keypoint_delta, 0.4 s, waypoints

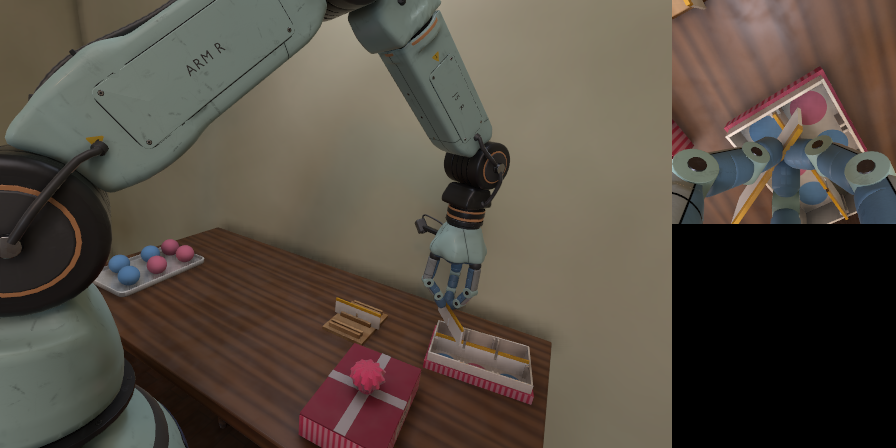R 226 329 568, -1 100 0, 100 1 6, 0, tips 0 -9 146, 6 5 145, -5 4 146. Base. Camera 435, 2 33 94, 100 -7 0

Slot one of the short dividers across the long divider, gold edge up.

R591511480500500509506500489t500515492i484490489m517489487 B500500500
